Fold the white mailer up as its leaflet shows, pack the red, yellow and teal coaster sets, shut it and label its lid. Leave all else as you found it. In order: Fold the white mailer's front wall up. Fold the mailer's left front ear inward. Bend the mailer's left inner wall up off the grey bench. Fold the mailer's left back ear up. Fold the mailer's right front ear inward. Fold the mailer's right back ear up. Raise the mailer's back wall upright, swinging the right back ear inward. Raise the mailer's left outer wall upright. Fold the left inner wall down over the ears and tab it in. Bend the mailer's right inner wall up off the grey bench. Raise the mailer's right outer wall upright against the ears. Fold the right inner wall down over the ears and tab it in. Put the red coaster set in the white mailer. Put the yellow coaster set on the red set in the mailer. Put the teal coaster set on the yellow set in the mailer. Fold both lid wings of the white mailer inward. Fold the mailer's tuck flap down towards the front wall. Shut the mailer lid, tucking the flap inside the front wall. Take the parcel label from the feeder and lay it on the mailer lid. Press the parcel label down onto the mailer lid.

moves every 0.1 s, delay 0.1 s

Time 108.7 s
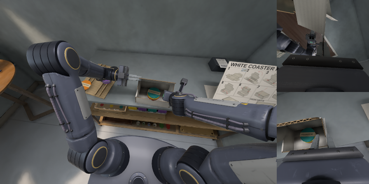C554 R548624334515570569597504475025e578532247 L503605348598500482514435575002e442544308 E507554

R536483486486500502500 L499504494516500497500e502501501
R545482488483500503500 L499507493524500495500
R540482490482497503540 L499510491531500494500
R524479496480488503540e507504495 L498514490536500493500
R506475503477478502540e497496516 L498517490539500493500
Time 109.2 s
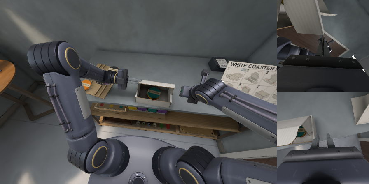C554 R566616329510586550597502477025e586537232 L503608345598500482508411545002e442545309 E507554

R494474507475470502540e483487534 L498520490543500492500
R487476509475466501540e467482547 L498523490548499491500
R480481510480461498540e465485547 L498525492550499491500
R474489510490457494540e474492534 L499523495547500492500
R471496508499455491540e483496521 L499520497541500493500
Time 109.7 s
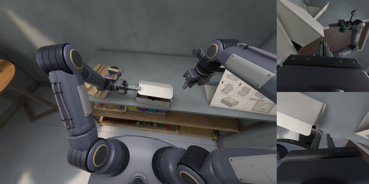C554 R560604334493599510591502541033e575532251 L502621340598500481492408460002e440551316 E507554

R466500509503454490540 L500517498536499494500
R464503509503455490540 L500512499527500495500
R463504509503455490533 L500507500519500496500
R458506508502460491500 L500504500512500498500
R450510507502472494500 L500501500506500499500
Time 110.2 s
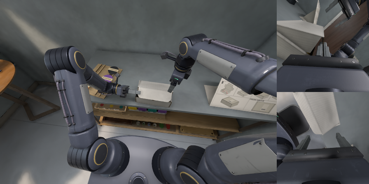C554 R543606339501599512538488592095e568531258 L502627340598500481486434426002e439555320 E507554

R442514506501485497500
R436517504501494499500
R447514502
R473507500
hold
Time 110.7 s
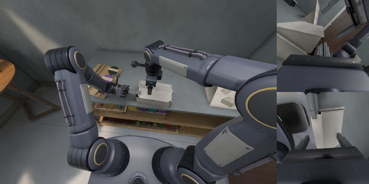C554 R514613341503599514518486597095e553531270 L502627340598500481486436425002e439555320 E507554

hold
hold
hold
hold
R502499499
L501499499
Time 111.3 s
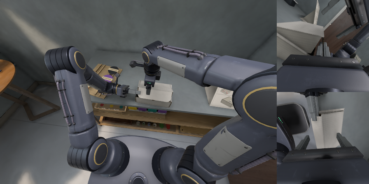C554 R515613342503599514519486597095e553531270 L502627340598500481486436425002e439555320 E507554

hold
hold
R501515501500500500488
R502530503500500500482e489503510
R502533503
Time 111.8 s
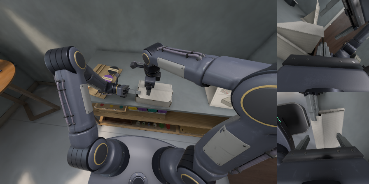C554 R515617342503599514519486597095e552531271 L502627340598500482486436425002e439555320 E507554

R500525502500500500479 L501500498501500500510
R501518502
R501511501501500500500
R501505500 L500499499
L500499499500500500500
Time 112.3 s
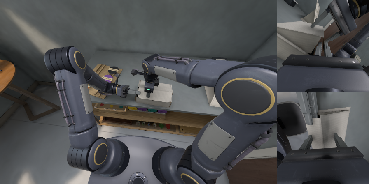C554 R515628343503599514519486597075e548533275 L502627339598500482486436424012e439555320 E507554

L496499500498500500500
L491499500495500501500
L481498502494500501500
L473497507494499503500e493499497
L470495526488496512500e498490489
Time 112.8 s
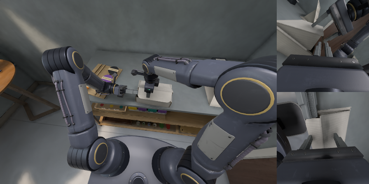C554 R515628344503599514519486597075e548533275 L497627340598500482487431429012e437555320 E507554

L474494545481492523500e506484485
L483498555478490528500e514487489
L492505558477489530500e522496500
L503515558476489530500e531507512
L511522556477489529500e537517521
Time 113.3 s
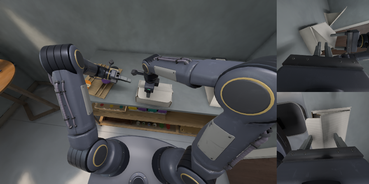C554 R515628344503599514519486597075e548533275 L487627365592537490530414458012e441550316 E507554

L522529547480491526500e541524524
L531532535484492521500
L543535516491495513500
R501500499501500500495 L547535499
R501501500505500499500 L538526488
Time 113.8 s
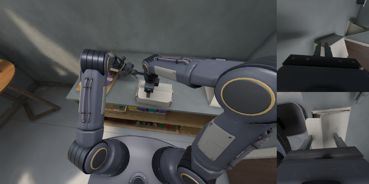C554 R515628343503599514519486597074e548533275 L504644383575564486563424488012e463562326 E507554

R501503501509500498489 L519513485
R500504502513500497500 L507505486
R501504504514500497492 L502502490
R500503505514500498500
R500502505514500498497 L501501495
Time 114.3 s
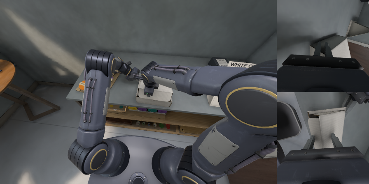C554 R516629345507595531518468593057e547532271 L508648379575564487563424488012e465561325 E507554

R500502504513500498500
R500501504512500498496 L502501496
R500501503
R500501501504500499500
R500504500504500499500
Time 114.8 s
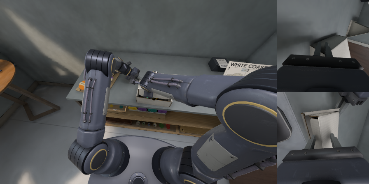C554 R516630346509588547517452586051e543531265 L508648379575564487563424488012e465561325 E507554

R500507498506500499500
R500508497503500499500
R500508495498500500500
R500508495493500501500
R500509495489500502510
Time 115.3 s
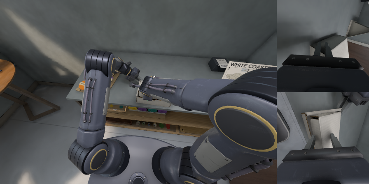C554 R516634345509588547516452586052e540531266 L508648378575564487563424488012e465561325 E507554

R500509493483501503500
R499510491477501504500
R499510492476500505500
R499510494479500505500
R499510496483500504500
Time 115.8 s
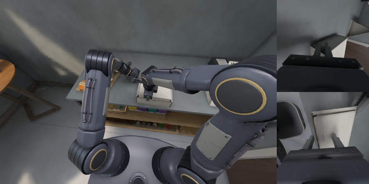C554 R515638342504598518519482596062e546533276 L509648378575564487563424487012e465561325 E507554

R499509497488500502500
R499506497493500501500
hold
hold
hold
hold
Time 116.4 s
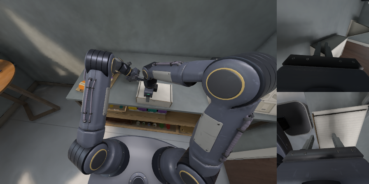C554 R515640341501600504519496598062e547537284 L509648378575564487563424487012e465561325 E507554

R500499498 L500498499e504500501
R500495498e498495501 L500494499e504496501
R500488499e498489501 L501488499e502490501
R500482499e499483501 L500482499e500484501
R500477499e501479501 L500476499e500479500
R500472499e502477499 L500472499e500476499
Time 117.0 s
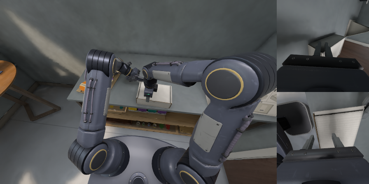C554 R515640341501600504519496598062e547535283 L509648378575564486563423487012e466559324 E507554

R500472499e501477499 L500473499e500477499
R500476499e500479500 L500477499e500479501
R500478499e499479501 L500478499e500480501
R500480499e499479502 L500479499e500480502
R500480499e499479502 L500478499e500480502
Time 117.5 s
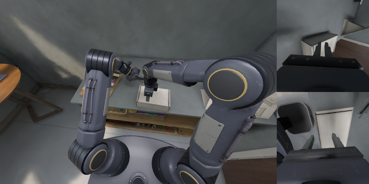C554 R515639341501600503519496598062e547535283 L509647378575564487563423487012e465559324 E507554

R500479499e500479502 L500478499e500481502
R500477499e500479501 L500477499e500480501
R500477499e500479501 L500478499e500480501
R500478499e499479501 L500479499e500481501
R500478499e500479501 L500478499e500480501
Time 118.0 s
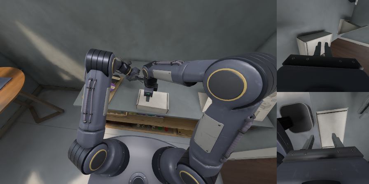C554 R515639341501600503519496598062e547536283 L509647378575564487563423487012e465560324 E507554

R500479499e500480501 L500478499e500481501
R500480499e500480502 L500479499e500481501
R500480499e499479502 L500479499e501481502
R500481499e498480502 L500481499e501482503
R500484499e498480503 L500484499e501483504
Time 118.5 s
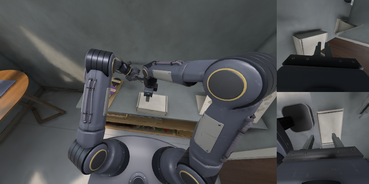C554 R515639341501600503519496598062e547536283 L509647378575564487563423487012e465560324 E507554

R500490499e498488503 L500491499e501490503
R501496499e499495502
hold
hold
hold
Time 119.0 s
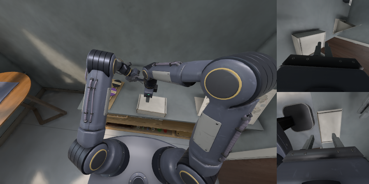C554 R515641341501600503519496598062e546537284 L509649378575564487563423487012e466561325 E507554

B501498500
B502492500
B505481500
B509468499
R503500499500500501500 L504499499 B512457499
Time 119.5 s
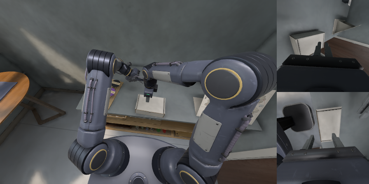C554 R516641341502600503519496598062e546537284 L509649378576564487563423487012e465561325 E507554

B514448499
B516442499
B517437499
R501499499 B517435499
B517435498
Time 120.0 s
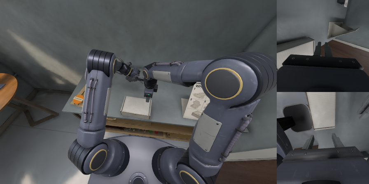C555 R515641341501600503519497598062e546537284 L509649378575564486563423487012e466561325 E507554

B517436498
B516443499
B514449499
B512458499
B508468499
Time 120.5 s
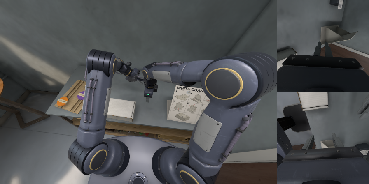C555 R514641341500600503519497598062e546537283 L508649378575565487563424487012e465561324 E507554

B506478500
hold
hold
hold
hold
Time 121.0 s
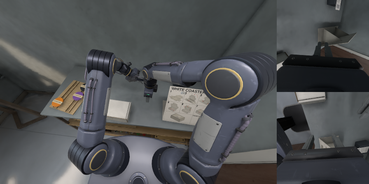C554 R515641341501600503519497598062e547537284 L508649378575564487563423487012e466561325 E507554

hold
R510490505502499500494 L494496501503503503516
R519480513503497500500 L486491503508507507500
R531469522505496499500 L477486504513511510500
R541465529507495499500 L472483506515514513500
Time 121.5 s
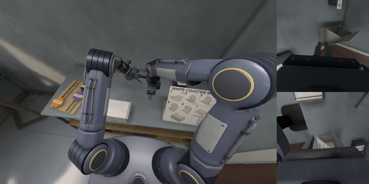C554 R522634346501600507516493598062e552535281 L503646379568572487567431474016e466558322 E507554

R548470535509496499500 L470481505516515515500
R552479540510498498500 L473480504517516515500
R553491542510499498500 L479482500516517513500
R553498544510500499500 L484484498513519512500e508490486
R552504543510500499500 L489487495510522511500e510495491
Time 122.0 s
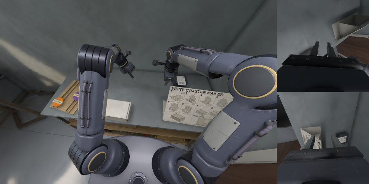C554 R545625365502598522511478597056e560536281 L491637381548587493569457441028e466551316 E507554

R553508543511500498500 L494488494508524510500
R552515541510500498500 L496489493507525509500
R551522539509500499500 L497489492506525509500
R549529535508499499500 L498489491506525509500
R549536532507499499500 L499488490506525509500
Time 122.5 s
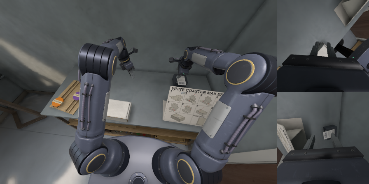C554 R572632387504593538511462592056e568543292 L488632378528595489542477412028e469548311 E507554

R547540530507499500500 L500488489507525509500
R544542528507499500500 L500489489507525509500e510492486
R538543522506499499500 L499488489507525509500
R530544515506500499500 L499489490506524509500
R519545506505500500500 L499491491505519508500
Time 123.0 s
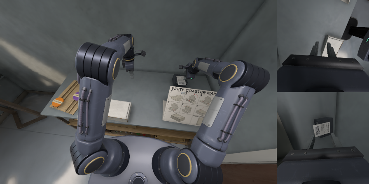C554 R597656402505588548508452587056e583563308 L488625373505600494496494400028e473543302 E507554

R510543499504500500500 L499493493503514506500
R504535496503500500500 L499496496502507503500
R502525496503500500500
R500513498 L499500499500500500500
R499504499
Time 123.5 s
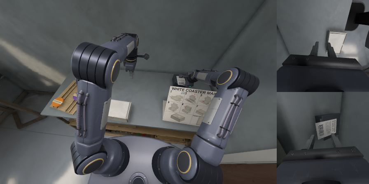C554 R601673401505585553508447584056e588572311 L488624371499600497483497401028e473542299 E507554

hold
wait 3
R498498499 L498499499
R497498499
hold
L498500499
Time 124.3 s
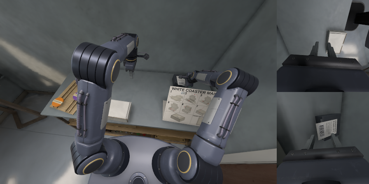C554 R600673401505585553508447584056e588572311 L488624371499600497483496401028e473542299 E507554

hold
hold
R499505501502500499500
R500511504503500499500
R500517509504500500500
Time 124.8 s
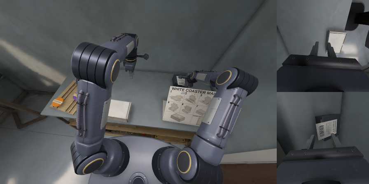C554 R600674402505584554508446584056e588572312 L488624371499600497483496401028e473542299 E507554

R501518512504500500500
R501519512
R500515511
R500511509
R500507506
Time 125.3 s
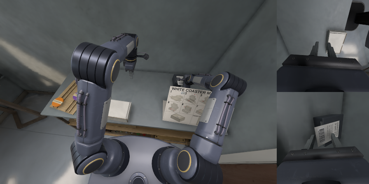C555 R601683407505582557508443582056e589582316 L488624371499600497483496401028e473542299 E507554

hold
R500498500
R500492499
R499488499
R499487500
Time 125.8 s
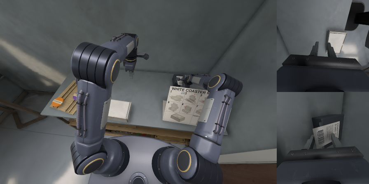C555 R601683409505582557508443581056e589583317 L488624371499600497483496401028e473542299 E507554

R499488501
R500489502
R499492502
R499495501
hold
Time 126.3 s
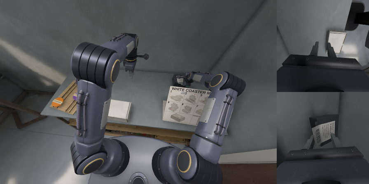C554 R601679410505582557508443582056e589581316 L488624371499600497483496401028e473542299 E507554

hold
R499499498501500500480
R499500496502500500460
R499500494502500500500
R499500493502500499460
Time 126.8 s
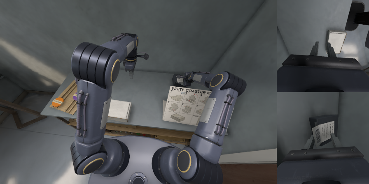C555 R601679409505581558508441581054e589580315 L488624371499600497483496401028e473542299 E507554

R499500493502500499460
R499500494503500500468
R499500496
hold
hold
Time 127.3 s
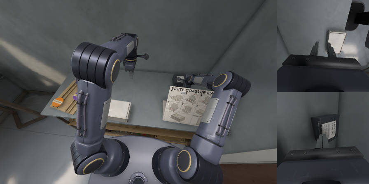C554 R601679407505579561508438578000e590579314 L488624371499600497483496401028e473542299 E507554

R499494499
R499486498
R499474498501500499500
R499464498502500499500 L499499498
R496451498504500500500
